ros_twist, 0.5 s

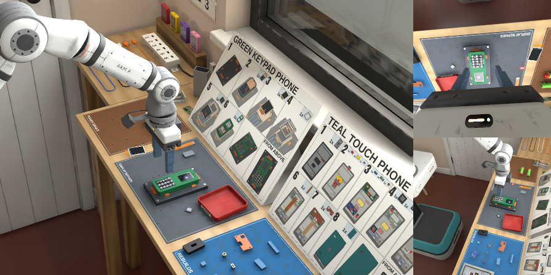R 649 15 92, -1 0 -100, 0 100 0, 60. Camera 126 -1155 1133, 39 70 -60, 88 -48 1

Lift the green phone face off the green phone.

twist: {linear: {x: 0.004, y: 0.006, z: -0.004}, angular: {x: 0.00, y: 0.01, z: 0.00}}
gripper: {position: 0.060}
